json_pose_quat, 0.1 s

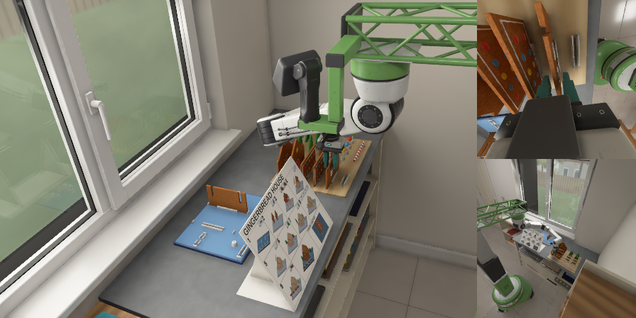R 573 -370 93, 0 0 -100, -100 -2 0, 26. Base. Camera 113 1061 1052, 45 -73 -52, -88 -47 -11
{"arm": {"position": [0.573, -0.370, 0.093], "rotation": [0.001, -0.716, 0.698, 0.001], "gripper": 0.026}, "base": [0.000, 0.000, 0.000]}

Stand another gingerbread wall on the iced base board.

{"arm": {"position": [0.573, -0.370, 0.094], "rotation": [0.002, -0.713, 0.701, -0.002], "gripper": 0.000}}
